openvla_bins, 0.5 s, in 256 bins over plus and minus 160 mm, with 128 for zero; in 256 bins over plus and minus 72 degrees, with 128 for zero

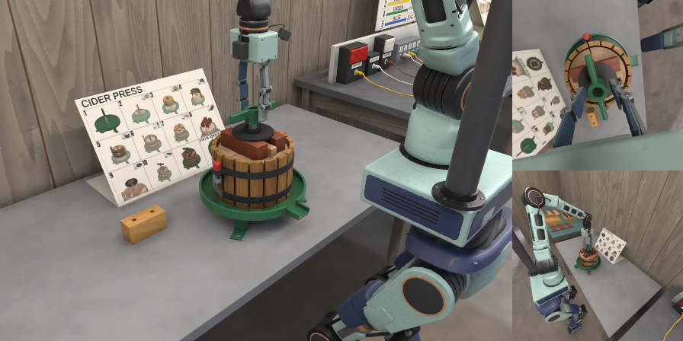R -7 -148 1058, -1 87 49, 71 35 -61, 54. Base. Camera 671, 1 -87 -49

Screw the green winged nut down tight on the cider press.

129 116 121 128 128 128 99 128 128 128
